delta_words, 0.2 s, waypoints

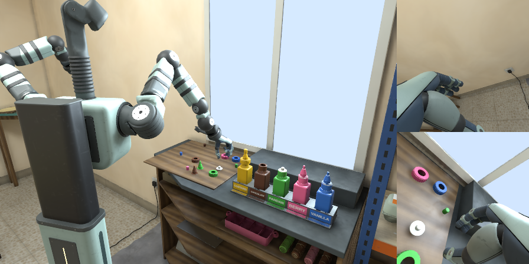R 104 487 1103, 0 100 0, 88 0 48, 36, tips 12 15 105, 20 63 106, 6 63 106, -9 34 55. L -607 199 1344, 0 100 0, -10 0 -99, 81, tips 13 10 103, 18 -89 104, 3 -89 105, -11 -90 102. Base. Camera 593, -1 32 95, 100 2 0

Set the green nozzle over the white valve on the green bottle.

R left 45 down 16 away 26 ccw 1 open 1t500500500i500501500m500501500r500500500 L left 1 away 1 tipaway 0 B500500500
